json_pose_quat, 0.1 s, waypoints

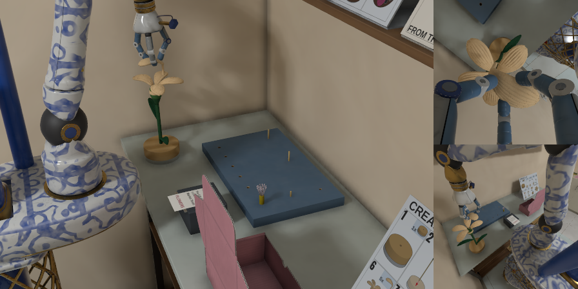R 362 295 363, 6 1 -100, -98 -21 -6, 31, tips 0 -20 145, 22 10 146, -23 10 146. Base. Camera 23 -1288 958, 27 83 -49, 94 -34 -4
{"arm": {"position": [0.362, 0.295, 0.363], "rotation": [0.024, -0.778, 0.628, -0.020], "gripper": 0.031, "thumb": [0.000, -0.020, 0.145], "index": [0.022, 0.010, 0.146], "middle": [-0.023, 0.010, 0.146]}, "base": [0.000, 0.000, 0.000]}

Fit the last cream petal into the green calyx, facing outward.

{"arm": {"position": [0.338, 0.323, 0.355], "rotation": [0.015, -0.798, 0.603, -0.017], "gripper": 0.016, "thumb": [0.000, -0.020, 0.144], "index": [0.015, 0.009, 0.144], "middle": [-0.015, 0.009, 0.143]}}
